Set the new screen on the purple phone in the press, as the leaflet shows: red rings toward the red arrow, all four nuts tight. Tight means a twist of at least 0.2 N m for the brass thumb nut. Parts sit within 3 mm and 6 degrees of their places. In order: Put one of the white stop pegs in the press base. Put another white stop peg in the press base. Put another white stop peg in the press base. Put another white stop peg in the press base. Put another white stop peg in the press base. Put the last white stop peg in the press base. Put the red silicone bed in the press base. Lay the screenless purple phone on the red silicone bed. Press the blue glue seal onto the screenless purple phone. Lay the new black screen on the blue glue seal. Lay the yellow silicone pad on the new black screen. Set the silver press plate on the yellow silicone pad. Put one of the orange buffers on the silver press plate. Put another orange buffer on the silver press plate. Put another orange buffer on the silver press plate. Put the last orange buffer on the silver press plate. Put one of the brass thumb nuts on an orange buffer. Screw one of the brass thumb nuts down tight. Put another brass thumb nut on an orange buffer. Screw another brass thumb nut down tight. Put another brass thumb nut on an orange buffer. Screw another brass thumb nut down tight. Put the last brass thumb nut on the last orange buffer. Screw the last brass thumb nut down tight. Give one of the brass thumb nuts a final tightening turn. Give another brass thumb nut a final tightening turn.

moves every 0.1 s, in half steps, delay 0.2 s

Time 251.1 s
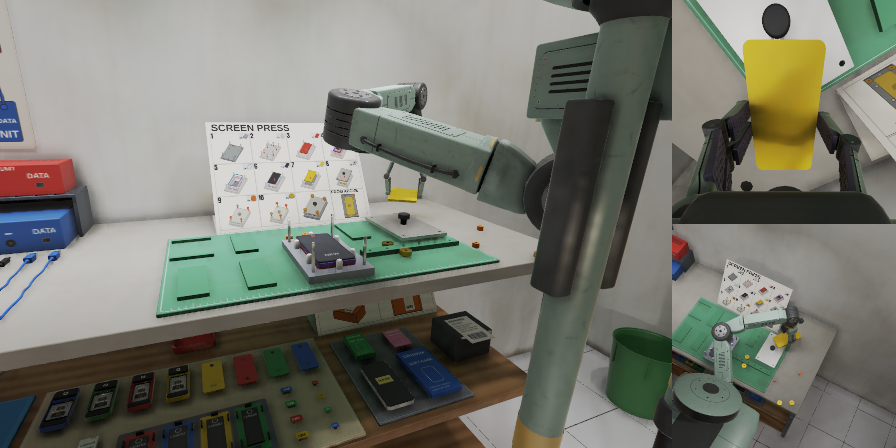C516 R548549500500600500402500520074e508502423

R463482399497480497500
R453486403497478497500
R442488408498478499500
R435492411498480499500
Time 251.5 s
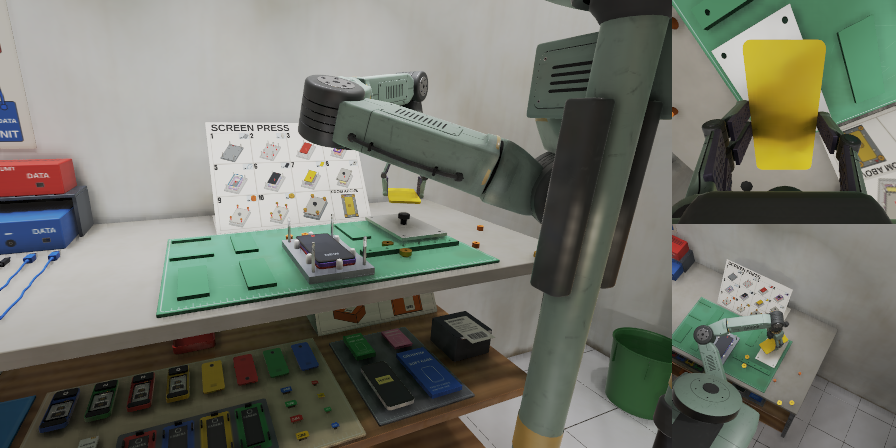C516 R542545479500600501400500506074e499499404

R429494415498482499500
R426494416498482499500
R425494418497482501500e502494395
R427494419497480501500e513480393
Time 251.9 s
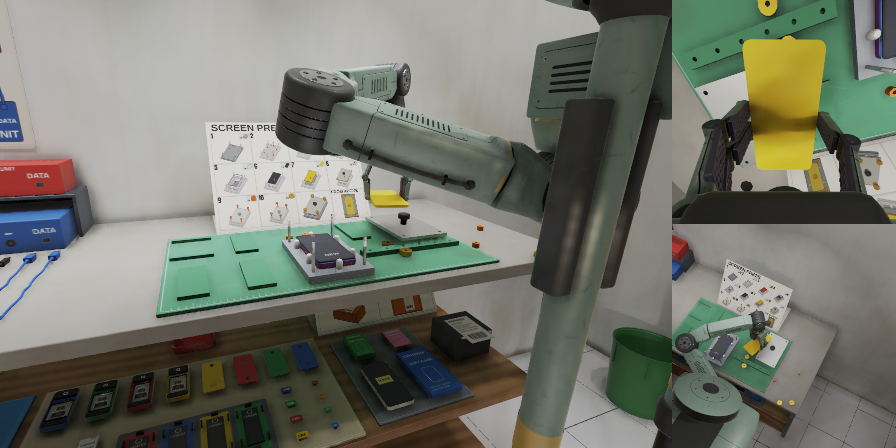C516 R529543461501600500400501492074e494500382

R427494419498480499500e518484397
R427494419498482499500e516504401
R426494421500482500500
R425494418499480502500e530494411
